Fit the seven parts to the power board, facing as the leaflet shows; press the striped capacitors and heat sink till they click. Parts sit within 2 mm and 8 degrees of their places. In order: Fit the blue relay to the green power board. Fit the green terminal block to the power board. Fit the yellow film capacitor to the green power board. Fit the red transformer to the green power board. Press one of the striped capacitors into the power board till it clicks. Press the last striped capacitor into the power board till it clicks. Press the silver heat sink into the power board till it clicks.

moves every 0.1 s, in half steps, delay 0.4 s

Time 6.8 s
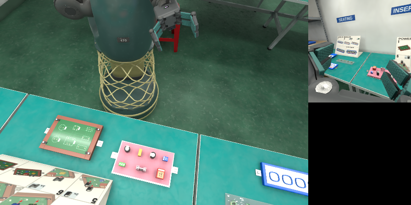C560 R524581355523507403409537481112e438482412

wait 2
R500502500502500500500
R498506498504502498500
R496510498508504499500
R496516496510504499500
R494520495512506497500
R492524495517506496500e493502485
R492528497521508496500e489502485
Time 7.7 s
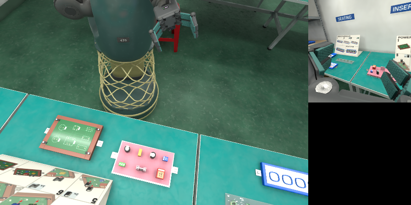C560 R524582354522509403409538482112e438482411

R492532499522510496500e488504479
R492536499527510495500e487506473
R490540501529510493500e483506468
R489542505533512491500e484506464
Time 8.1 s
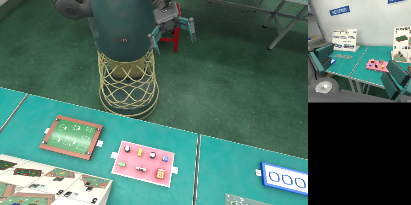C560 R523587353519519404409541491112e437482408

R493546509535514491500e484510462
R497548514537514490500e482512460
R496550520541514490500e480512458
R497546526543516488500e478512456
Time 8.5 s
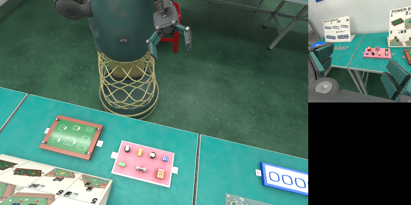C560 R521594353513534407411546504112e434484402

R503546532546516485500e477516451
R508546537548518483500e475520449
R512540543550518483500e475522447
R517534548552520481500e473524445
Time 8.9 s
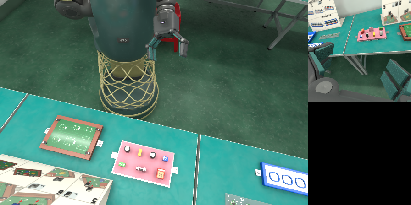C560 R519606357507561421417548530112e431486394

R523528553552522479500e472526443
R529520555555522477500e472530443
R535510556557524476500e470532441
R541498556559526474500e468534438
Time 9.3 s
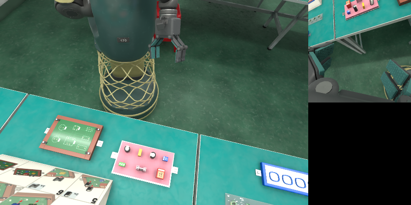C560 R521614365507581442428544553112e427490384

R547486553559528474500e468538438
R552474545559530474500e468542438
R556464538559532472500e468544438
R559454528559536472500e466546438
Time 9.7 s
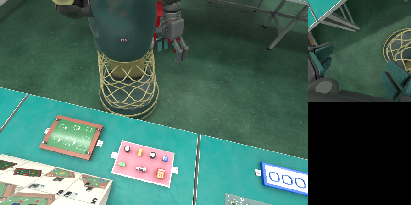C560 R528619378516597481449525582112e421495373

R563444516559538472500e466550438
R564434500559538470500e464554440
R562428484559540472500e464554442
R558426468559544474500e463556444
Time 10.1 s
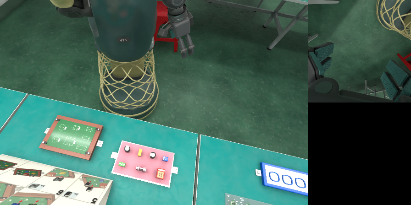C560 R540613387536592516473494596112e415503362

R555424449559546474500e463558446
R551426433557546476500e465560448
R543432416557548478500e465562450
R534440401556548482500e465564452
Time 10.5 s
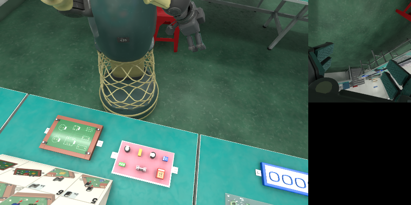C560 R553598386561570537497456590112e409512350

R525450388556548484500e464566454
R518460379556550486500e466566458
R509474372555550489500e466564462
R499486367553550491500
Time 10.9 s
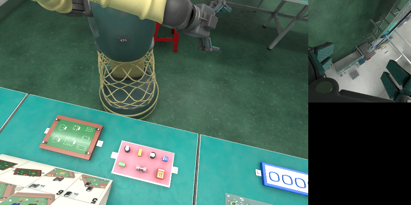C560 R564583371583543535514422561112e402524340

R490500364553548493500
R481516367553546497500e467564469
R473528373552546499500
R466542376552544501500e468564475
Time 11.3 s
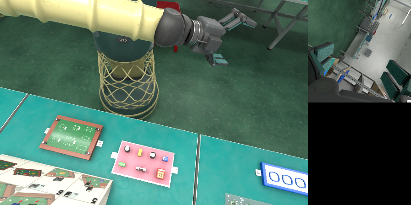C560 R567575344596524515522404517112e395536332

R461552384550542503500e470562479
R458556395550538505500e472560481
R455562407548536507500e472556483
R452568417545534509500e475554485
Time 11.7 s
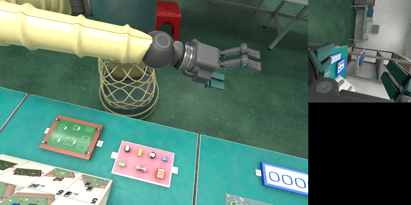C560 R562579316597521491518406472112e388548326

R451572427545530509500e475554487
R452572439543528508500e477544492
R453570449541526508500e479540494
R454568459539522508500e481540494
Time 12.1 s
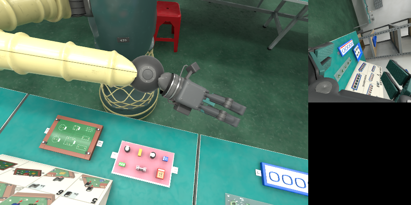C560 R554590297592530476510421439112e382560323

R457566468537520508500e482540494
R458562474535518508500e484532496
R462560480533516507500e482530498
R465552486531512507500e486526499
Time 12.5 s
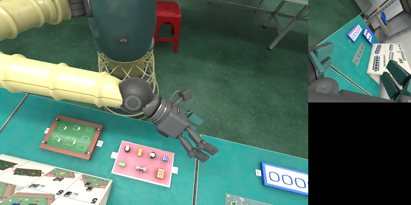C560 R542608282583546470497449414112e377571321

R469548491527510507500e488526499
R471542493525510507500e490522499
R474536497521508506500e490522499
R478532498520508504500e494514499
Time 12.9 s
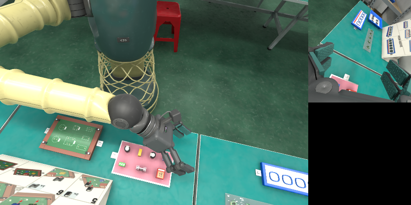C560 R533621276577558473487473405112e373578320

R482526500516506504500e496512500
R486520501512504503500
R490516501510502503500
R494510501508502503500
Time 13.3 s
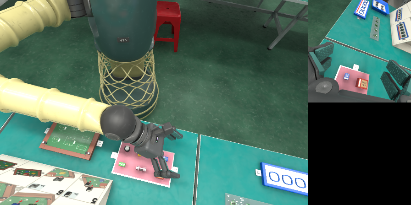C560 R527630275573565479481490402112e370584320

R498504502
hold
R500500500500500500500
hold
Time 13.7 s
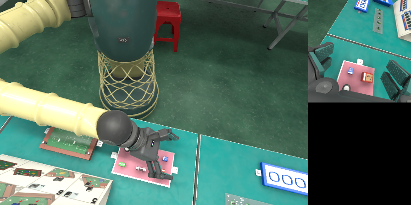C560 R524634275571568483478498402112e368586320

hold
R502506500500500500460
R502512502500500500460
R503522506500500500460
R505528509500498500460
R505536509500498500460
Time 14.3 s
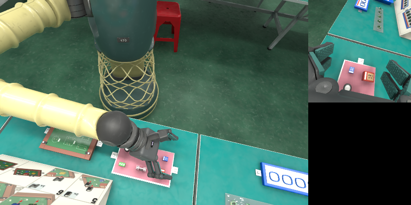C560 R524635275571569484478500402112e368587320

R503542506500500500471
R502542504
R502538502
R500528500
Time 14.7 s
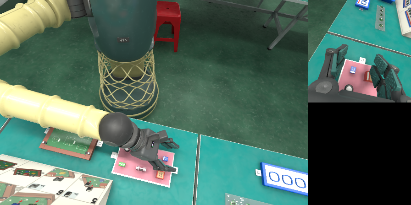C560 R524639276571568484478500402058e369588319

R500518500
R500508500
R502504500500500500471
hold
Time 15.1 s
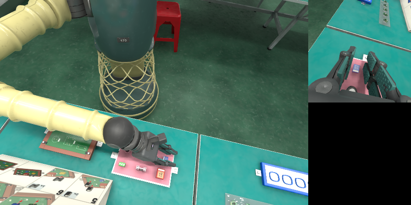C560 R525648277571568484478500402029e369592319

R500502502
hold
R500500500
R500496500
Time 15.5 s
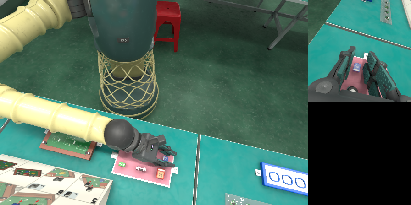C560 R525650277571568484478500402029e370593318

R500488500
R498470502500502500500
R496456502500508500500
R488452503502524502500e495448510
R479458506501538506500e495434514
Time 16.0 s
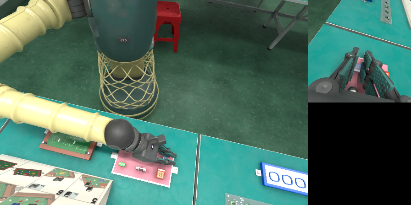C560 R525650277571568484478500402014e370593318

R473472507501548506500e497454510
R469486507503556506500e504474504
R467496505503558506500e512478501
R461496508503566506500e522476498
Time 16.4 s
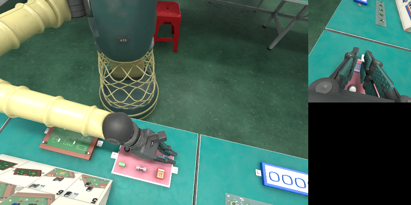C560 R523643277569569479470501405015e368586320

R455498512505576507500
R446500513506582505500
R440502512506586505500
R438502516506588505500
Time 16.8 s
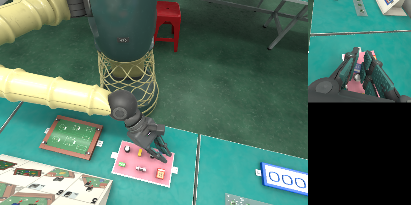C560 R517639279554572456436501423014e369579321

R436500518504586504500
R436498518502582502500e547486493
R436500520502580502500e541500490
R436502522500576504500e536478498
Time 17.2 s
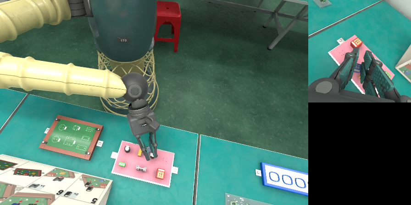C560 R505639281520576438404502471014e376573320

R439502522500572504500e543436512
R439498522500568504500e546408525
R439496524500564504500e545400533
R437498522500560504500e543406536
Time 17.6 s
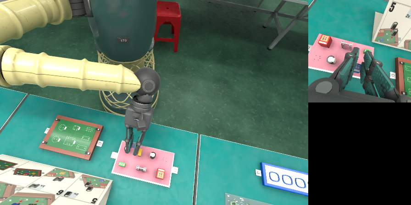C560 R491638285481577439405502531014e384570319

R439500522499558506500e539418536
R441498522499554506500e535428536
R441498522500550504500e528432537
R441498524500548504500e528434539
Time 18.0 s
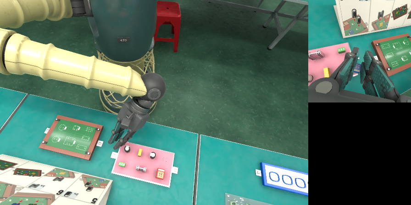C560 R478638290453575454432501573014e393553323

R441498522502544504500e528438539
R442498520502540504500e519452534
R442498520502538504500e513458531
R442500520502534504500e509464529
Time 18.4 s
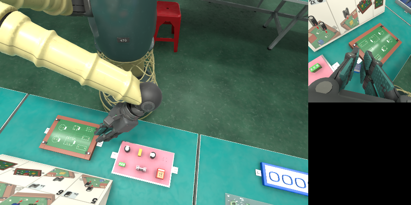C560 R466638294437573473461501592014e400537331

R444500520502530504500e509462531
R444500520500526502500e507464531
R444498520500522502500e511462533
R450502517502516502500e513468527
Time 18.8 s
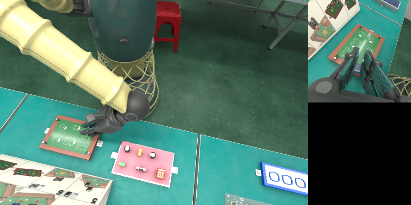C560 R452638299429571496495501600014e404526339

R460510514502512502500e512480517
R471520509500508502500e523488510
R483530504e532496503
R496530504e530502497
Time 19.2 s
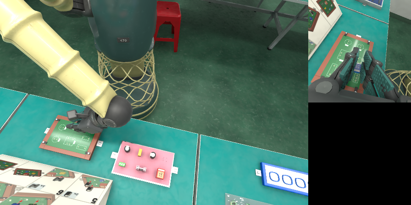C560 R439638303429569510515501599014e406518345

R500520502500500500500e526500501
R500510500e522496504
Re510498503
hold
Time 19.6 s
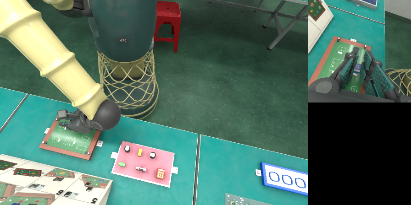C560 R432642305429568515521501598014e411515348

hold
hold
R498502502
R496504504
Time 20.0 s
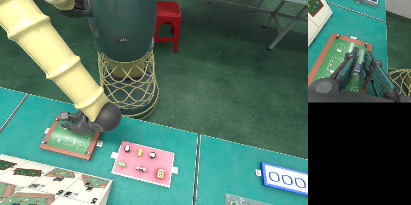C560 R432645306429568515522501598014e415515348

R498506504
R500504502
R500504502
R500504502
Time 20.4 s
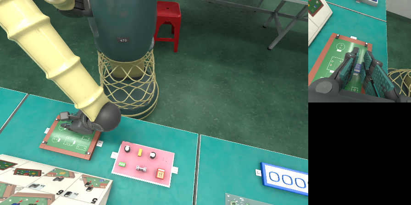C560 R432646306429568515522501598014e415515348

R500504500
hold
hold
R502502500
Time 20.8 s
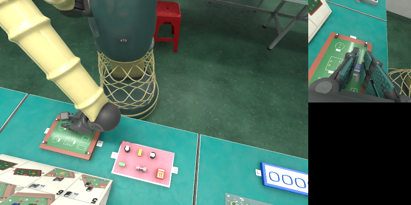C560 R432647306429568515522501598014e415515348

R500506500
R500508500
R500506500
hold
hold
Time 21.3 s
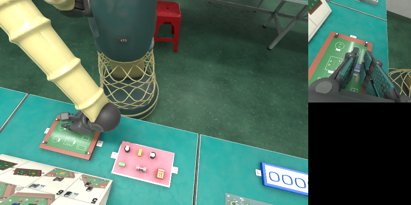C560 R432648306429568515522501598014e415516347

R500500500
hold
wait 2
R500500500500500500514
R500500500500500500513
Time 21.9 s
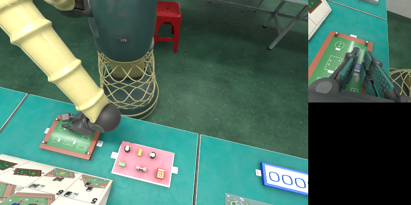C560 R432648306429568515522501598014e415516347

hold
hold
hold
R500496500
R502490500
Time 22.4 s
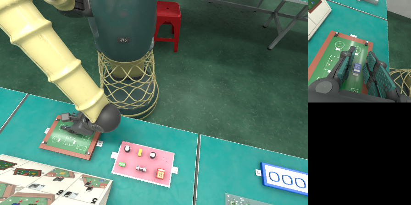C560 R432648306429568515522500598027e415516347

R506476499500500498500
R513464491
R532466477500500496500
R554476463499500492500
R576488447497500490500
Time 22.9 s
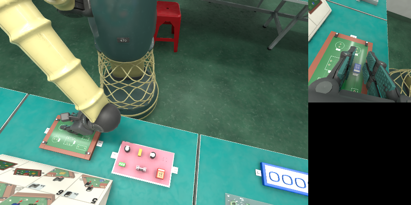C560 R432647306429568515522501598027e415515347

R591496439497500488500
R599502432497500488500e540540466
R600504430497500488500
R597502431497500486500
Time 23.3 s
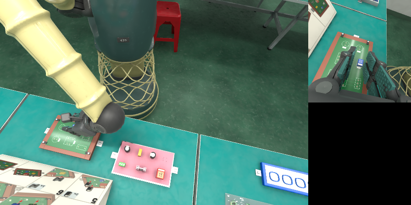C560 R437641303431570515521500598027e416514349

R595502435495498485500
R584504442495498487500
R569508453497500490500
R543514468
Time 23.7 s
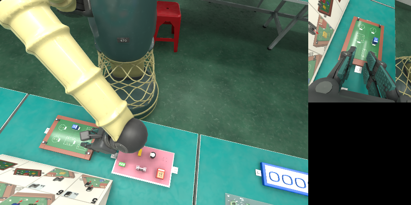C560 R459640287438577514522500598027e425522342

R522520484498500496500
R509518495
R502512498
hold
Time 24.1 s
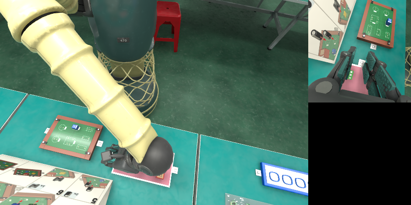C560 R477641274445583513522500598027e434531336

hold
hold
R500512502
R500522502
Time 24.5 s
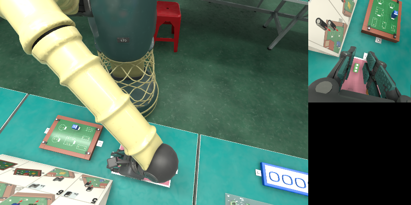C560 R480645272446584512522500598027e436534334

R502526502
R502522500
R500514502
R500508500500498502472
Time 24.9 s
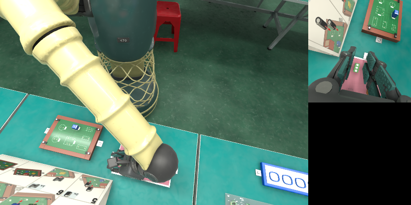C560 R480646272447584512522500598027e436534334

hold
R500500500500500500500
hold
hold
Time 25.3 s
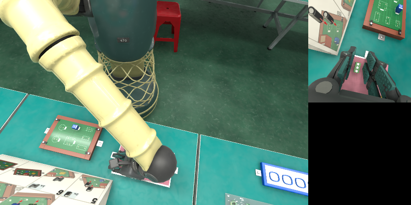C560 R480650272446584512522500598027e437537333

R500494500
R500486502
R498472502498496500500
R496460504498492498500
